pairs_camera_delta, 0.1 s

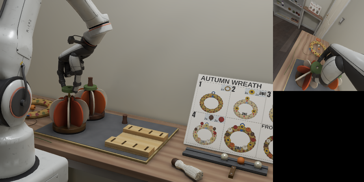R -274 -20 1359, -9 97 23, -73 -23 64, 35, tips 22 28 176, 21 104 178, 9 64 89, -14 60 80, -31 59 72. Base. Camera 1365, 5 -96 -27

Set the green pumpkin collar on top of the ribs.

position x=+0 y=+6 z=+3 grip=-15 thumb thumb_x=+1 thumb_y=+8 thumb_z=-1 index index_x=+1 index_y=-8 index_z=-1 middle middle_x=+0 middle_y=+0 middle_z=+0 ring ring_x=+0 ring_y=+0 ring_z=+0 little little_x=+1 little_y=+0 little_z=+1 | base forward=+0 left=+0 turn_left=+0.0
